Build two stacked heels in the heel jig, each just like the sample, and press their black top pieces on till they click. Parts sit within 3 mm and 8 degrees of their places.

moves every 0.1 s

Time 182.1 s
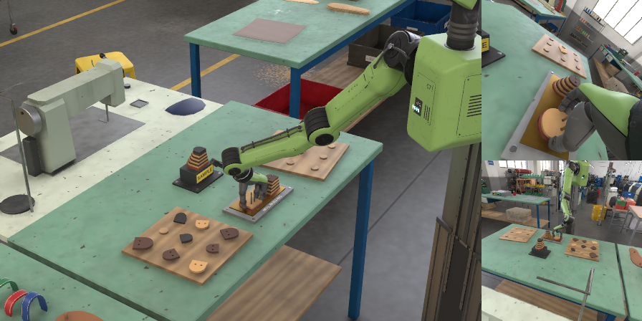C530 R504814733498600499567502574052t516513624i524578625m506580625r490543556e554733703

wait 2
Rt501525495i498486498m500489498
Rt500509499i499495499m500496499
Rt500499500i500501500m500501500
Rt500498500i501502500m500502500
Rt500498500i500503500m500503500
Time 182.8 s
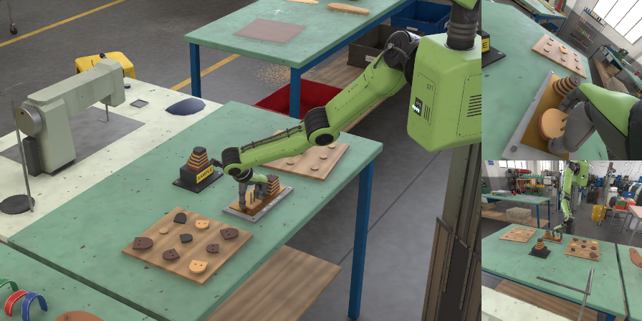C530 R504814733498600499567502574057t516510624i524580625m506582625r490543556e554733703

R500497500t500497500i500504500m500504500
R500481499502500499500t500491500i500510500m500510500r500498504
R500464499504499498500t500493500m500507500r500497506
R500453499505499498500t499496500r500497507
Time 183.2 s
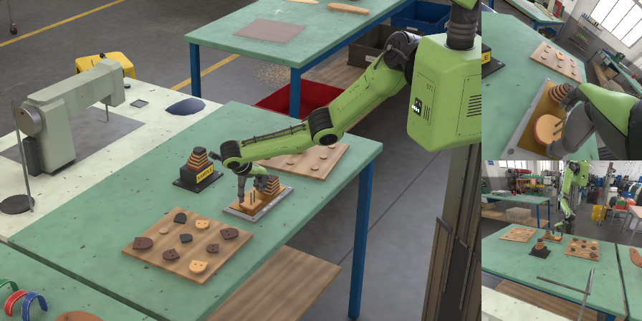C530 R504804733500600503566498575073t516502625i524589625m507591625r490541561e557734706

R501452500504499498500r500499506
R501469500502499498500t500501500
R501489500t500501500
Rr500500501
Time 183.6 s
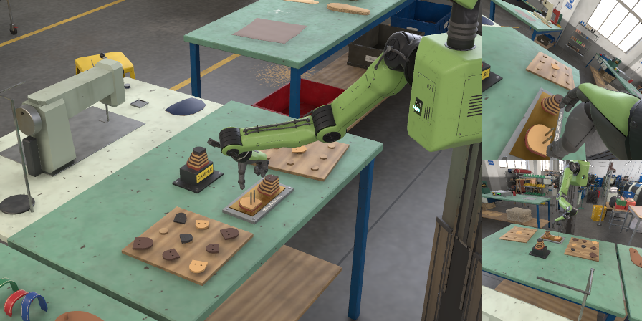C530 R505793733502600507566494575073t515503624i524590625m507591625r490540565e560734710

hold
hold
B506500502
B516500506
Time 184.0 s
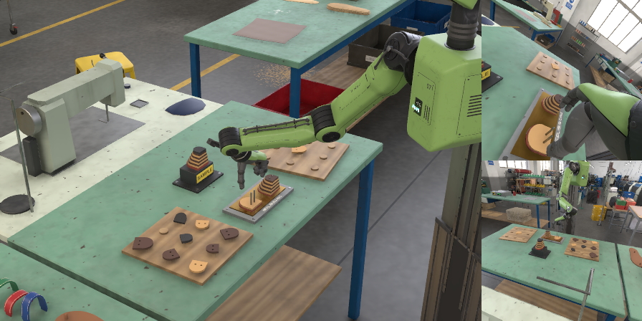C530 R503793732502600506565494575073t515503624i524590625m507591625r490540566e559734710

B528500512
B539501517
R496501498 B549501520
B556501521
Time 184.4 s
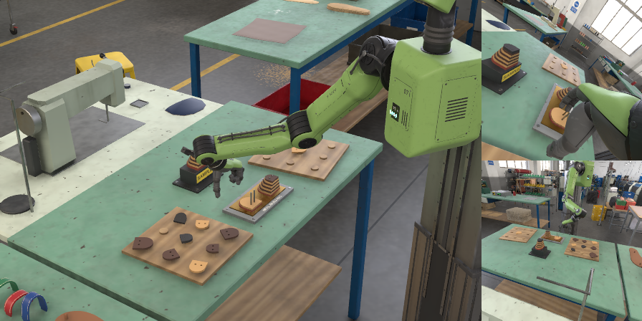C530 R482793719502600506562494578073t515503624i524590625m507591625r490540566e541734701

B561501523
B565502525
B566502525
B565502523
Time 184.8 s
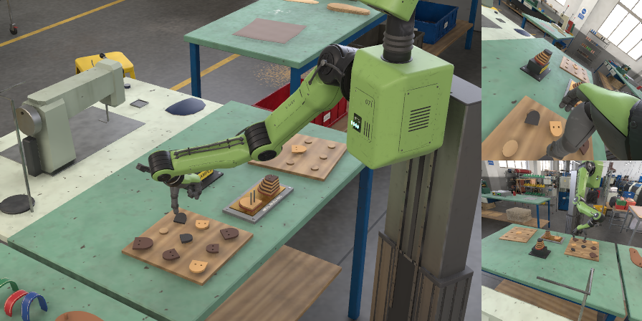C530 R451793697501600507556494583073t515503624i524590625m507591625r490540566e512734684

R500500499 B562501522
B557501520
B549501518
R502499501 B540501515
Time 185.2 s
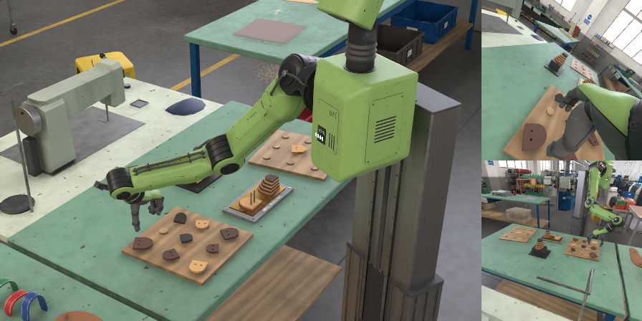C530 R426794677501600507551494586073t515503624i524590625m507591625r490540566e487734667

B530501511
B518500506
B507500501
hold
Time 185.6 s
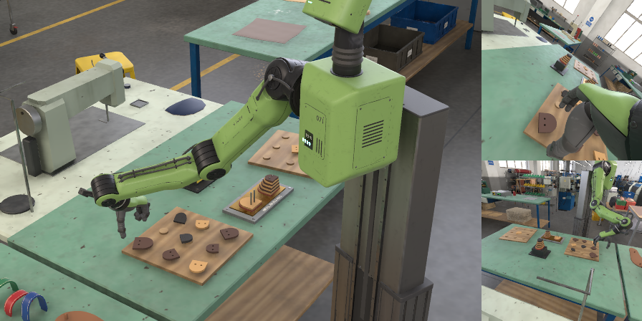C530 R419793671501600507549493587073t515503624i524590625m507591625r490540566e478734660

hold
hold
hold
hold
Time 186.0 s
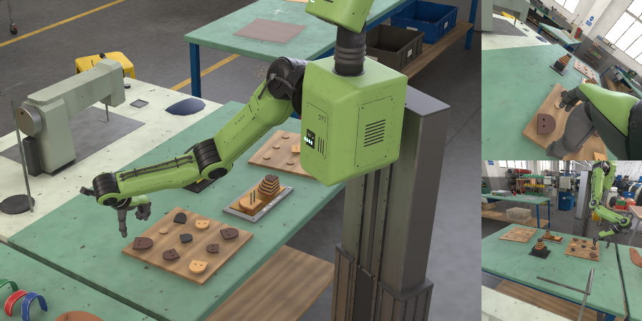C530 R420793671501600507549494587073t515503624i524590625m507591625r490540566e478734660

hold
hold
R502507505500498500500
R502516510499496499500
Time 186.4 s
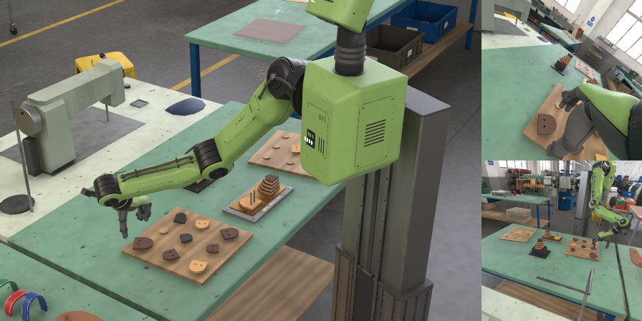C530 R420795673501600507547494588073t515503624i524590625m507591625r490540566e478734660

R504527517499493499500
R506535522498491499500
R506538519497493500500
R504535511496496501500
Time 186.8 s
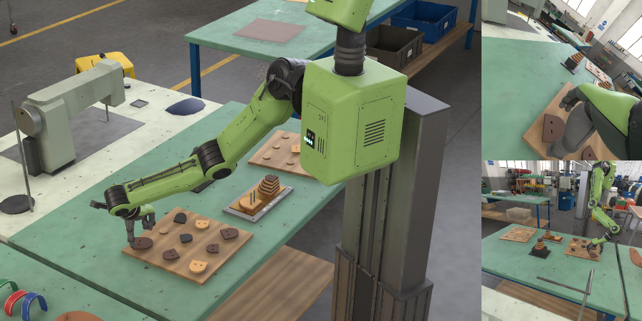C530 R422810680502600503538496592073t515503624i524590625m507591625r490540566e480735662

R502524504
R500511500
R500504500
R500501500500500500500
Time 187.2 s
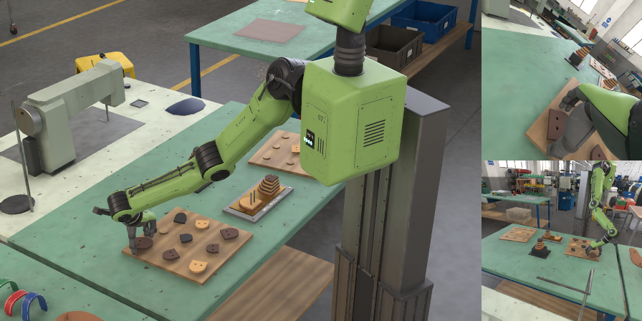C530 R423815681501600501537499593073t515503624i524590625m507591625r490540566e480735660

hold
hold
R500500500t500504500i500495500m500496500
Rt500505500i500494500m500495500
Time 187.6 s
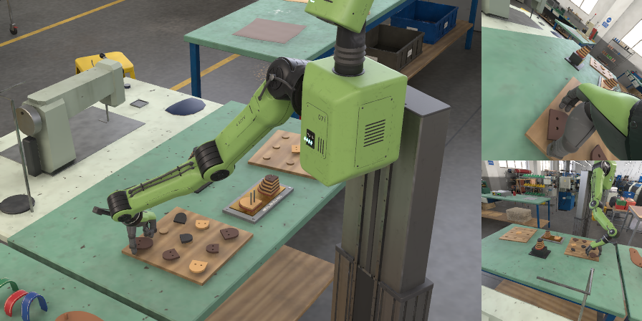C530 R422815681501600501537499593068t515505624i524587625m507589625r490540566e479735660

Ri500494500m500495500
Rt500504500i500495500m500495500
Rt500504500i500495500m500495500
Rt500504500i500495500m500495500
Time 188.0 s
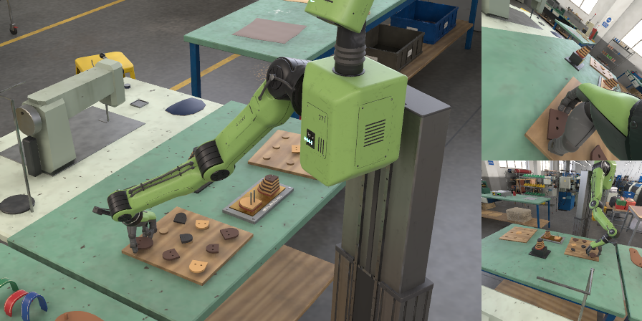C530 R422815681501600501537499593057t515510624i524580625m506583625r490540566e479735660

Rt500504500i500495500m500495500
Rt500499500i500495500m499500500
Ri500495500m500501500
Rt500507500i499498500m500497500
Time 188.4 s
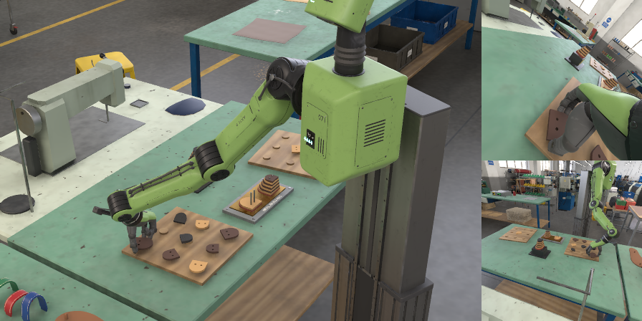C530 R422815681501600501537499593056t515508624i524576625m506582625r490540566e479735660

Rt501522498i499494499m500490498r500500498
R500497500t502533494i499488498m500485497r500500497
R500484499502499499500t502532493i499485497m500485496
R500472499504499499500t502532492i498482496m500483495r500500497
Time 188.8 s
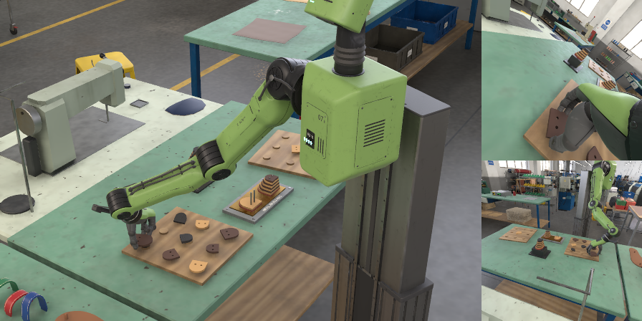C530 R422811681502600503537496593050t516514624i524577625m506580625r490540563e480735661

R501478499m499482495r500500497
hold
Rm500483496r500500497
R499500500
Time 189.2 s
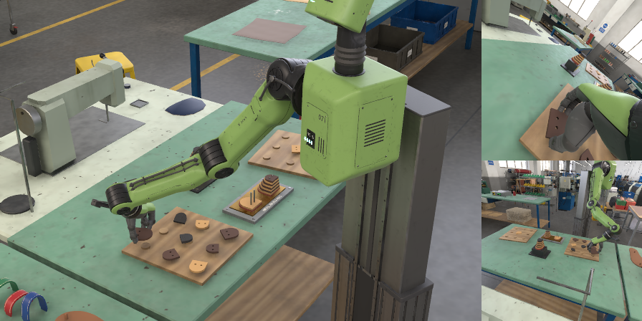C530 R423807681502600505537495593050t516513624i523576625m506579625r490540559e482736663

hold
Rr500501498
hold
R500499500
Rr500501499
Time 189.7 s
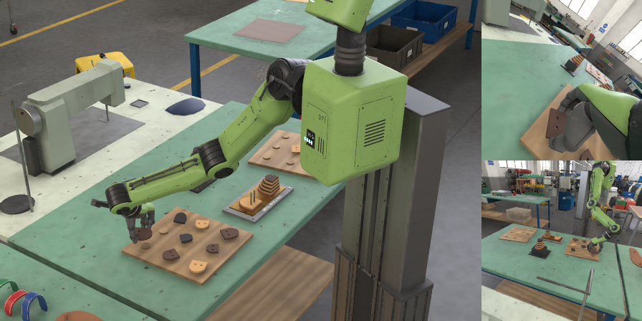C530 R422807681502600505537495593050t516513624i524576625m506579625r490541557e482736663

hold
hold
Rt501533493r500501499 B498500502
B493500510
B484500522
